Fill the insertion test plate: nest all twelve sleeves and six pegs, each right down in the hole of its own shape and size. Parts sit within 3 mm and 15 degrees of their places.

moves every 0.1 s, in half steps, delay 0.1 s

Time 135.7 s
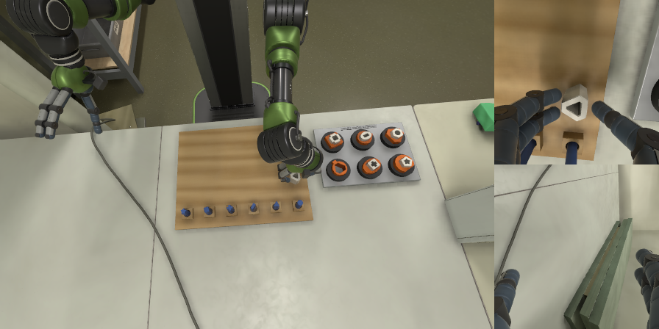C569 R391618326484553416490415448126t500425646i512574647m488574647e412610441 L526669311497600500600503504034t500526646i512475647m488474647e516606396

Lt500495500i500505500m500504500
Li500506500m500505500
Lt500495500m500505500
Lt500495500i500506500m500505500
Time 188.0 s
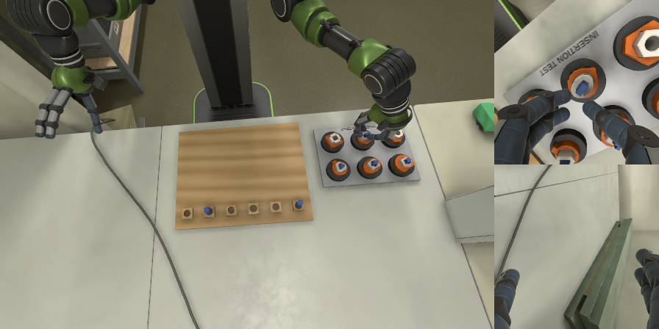C569 R391618326484553416490415448126t500425646i512574647m488574647e412610441 L577660338495600509580509440013t500515645i512485647m488485647e525611419

L376492448498518501500t500503500m500497500
L373496445498518501500
L371498446498518501500
L373500445496520502500
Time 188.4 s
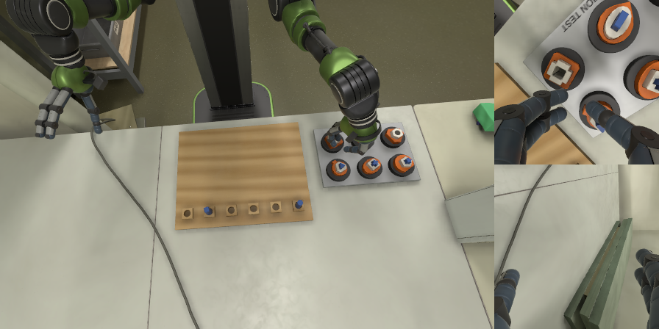C569 R391618326484553416490415448126t500425646i512574647m488574647e412610441 L556658329496600508573509432020t500519645i512482647m488482647e522611419

L371500446496520502500
L373498445496520502500
L371498446498518501500
L373498445498518501500
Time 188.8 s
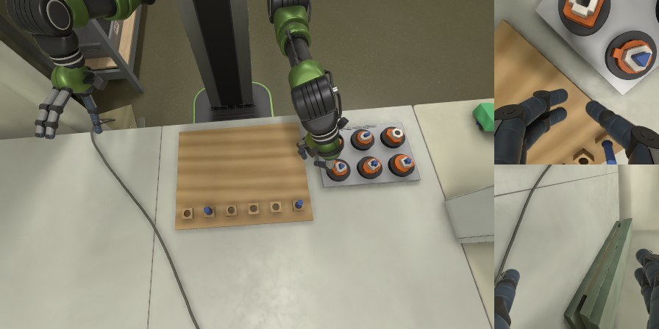C569 R391618326484553416490415448126t500425646i512574647m488574647e412610441 L534659319497600507564508424020t500519645i512482647m488482647e520611415

L373500445499518503500
L373498445497520504500
L373498445496520502500
L373498445496520502500
